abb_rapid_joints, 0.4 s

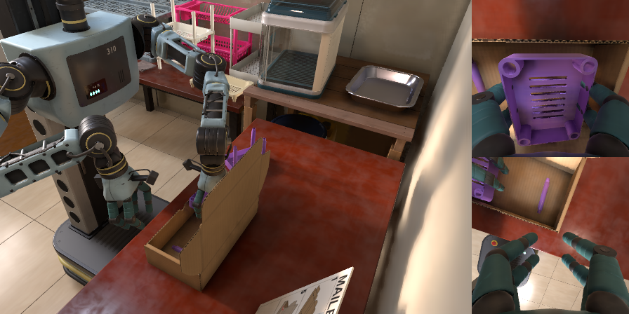R joints 46 66 -44 129 72 -93 124, 419 -239 762, 20 7 -98, 34 -94 0, 34, tips 19 -25 131, 19 25 131, -19 25 131, -19 -25 131. L joints 78 -2 -90 59 79 -86 -28, 507 -46 675, -1 4 -100, 0 100 4, 80, tips 18 47 131, 19 -50 130, -19 -50 131, -19 47 131. Torso joints 502. Base. Camera 868 -600 1352, -38 70 -61, 87 49 2
T_ROB_R: MoveAbsJ [45.9,65.7,-44.5,128.5,72.1,-93.5,123.6], vmax, fine, tool0;
T_ROB_R: g_MoveTo 33.8;
T_ROB_R: Set_thumb [18.7,-25.0,131.0];
T_ROB_R: Set_index [18.6,24.9,131.3];
T_ROB_R: Set_middle [-18.6,25.0,131.2];
T_ROB_R: Set_ring [-18.6,-25.0,131.0];
T_ROB_L: MoveAbsJ [78.0,-2.0,-90.1,58.7,78.5,-86.1,-28.5], vmax, fine, tool0;
T_ROB_L: g_MoveTo 80.5;
T_ROB_L: Set_thumb [18.1,46.8,130.7];
T_ROB_L: Set_index [18.6,-49.9,130.4];
T_ROB_L: Set_middle [-18.6,-50.4,131.1];
T_ROB_L: Set_ring [-18.6,46.7,131.3];
Set_torso [501.6];
Set_base [0.0,0.0,0.0];

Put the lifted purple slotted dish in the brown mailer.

T_ROB_R: MoveAbsJ [45.8,65.8,-44.4,128.5,72.1,-93.4,123.5], vmax, fine, tool0;
T_ROB_R: g_MoveTo 34.2;
T_ROB_R: Set_thumb [18.7,-25.6,130.7];
T_ROB_R: Set_index [18.6,25.2,131.4];
T_ROB_R: Set_middle [-18.6,25.4,131.3];
T_ROB_R: Set_ring [-18.6,-25.3,131.0];
T_ROB_L: MoveAbsJ [72.7,-2.6,-91.0,54.8,76.3,-80.0,-31.4], vmax, fine, tool0;
T_ROB_L: g_MoveTo 66.7;
T_ROB_L: Set_thumb [18.1,37.8,130.7];
T_ROB_L: Set_index [18.6,-33.9,131.4];
T_ROB_L: Set_middle [-18.6,-35.4,132.1];
T_ROB_L: Set_ring [-18.6,31.7,131.3];
